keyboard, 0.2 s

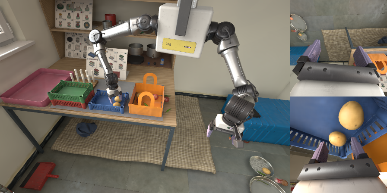R -197 731 840, 11 98 -16, 81 0 58, 66. L 356 525 381, 0 100 0, -94 0 33, 94. Base. Camera 813, 2 63 77, 100 -4 0

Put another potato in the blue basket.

R> d22 r32 w11 i4 e2 j3
